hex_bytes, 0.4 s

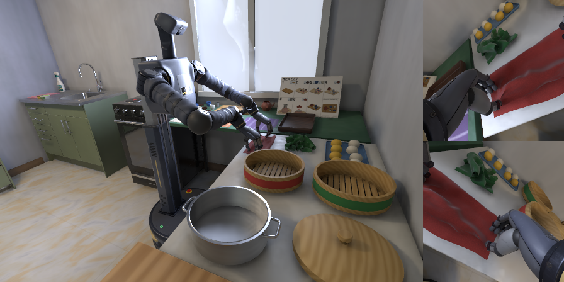R 176 501 1016, -1 100 0, 91 1 -42, 26, tips 15 26 125, 21 67 126, 4 67 126, -12 68 122, -28 70 109. L 271 502 1205, -1 100 0, -91 0 42, 25, tips 15 -26 125, 21 -67 125, 4 -67 125, -13 -68 122, -28 -70 109. Base. Camera 521, -3 39 92, 100 8 0

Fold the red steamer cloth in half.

8037EA815800800800B0C7FC7E67FB80081A80080081A7FF80081A80080C81C8007F6813828800800800B187FE8177FA8007E97FF8007E97FF8007EC7FF7FF7E4800800800800
